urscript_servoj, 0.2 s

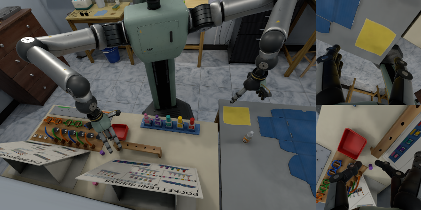R joints 121 57 -123 114 -76 11 123, 484 -324 895, 3 2 -100, 94 35 4, 31, tips 0 -25 145, 23 102 129, 0 24 147, -23 100 132. L joints 138 68 -141 121 -77 11 -131, 418 392 890, -1 0 -100, 4 -100 0, 126, tips 0 76 145, 23 -74 147, 0 -74 147, -23 -74 147. Torso joints 649. Base. Camera 872 -58 1557, -61 -1 -79, 14 98 -12
servoj([2.1033, 1.0015, -2.1391, 1.9842, -1.3235, 0.1947, 2.1434]) # right
rq_move(192) # right
set_thumb([0.000, -0.025, 0.145]) # right
set_index([0.023, 0.102, 0.129]) # right
set_middle([0.000, 0.024, 0.147]) # right
set_ring([-0.023, 0.100, 0.132]) # right
servoj([2.4025, 1.1866, -2.4612, 2.1134, -1.3480, 0.1901, -2.2810]) # left
rq_move(0) # left
set_thumb([0.000, 0.076, 0.145]) # left
set_index([0.023, -0.074, 0.147]) # left
set_middle([0.000, -0.074, 0.147]) # left
set_ring([-0.023, -0.074, 0.147]) # left
set_torso([0.649])
set_base([0.000, 0.000, 0.0000])

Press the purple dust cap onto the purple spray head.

servoj([2.0906, 1.0408, -2.1756, 1.9144, -1.3210, 0.1600, 2.3816]) # right
set_ring([-0.023, 0.104, 0.128]) # right
set_base([0.000, 0.000, -0.0004])
